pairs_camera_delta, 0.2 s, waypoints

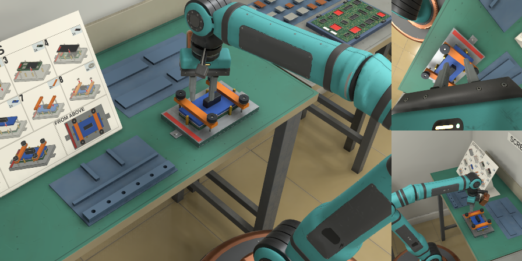R 15 -85 1386, -6 73 68, -99 3 -12, 34. Camera 984, 6 -73 -68

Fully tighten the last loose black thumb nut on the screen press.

position x=-8 y=-7 z=+5 rotation rx=+2.1 ry=-24.0 rz=-22.5
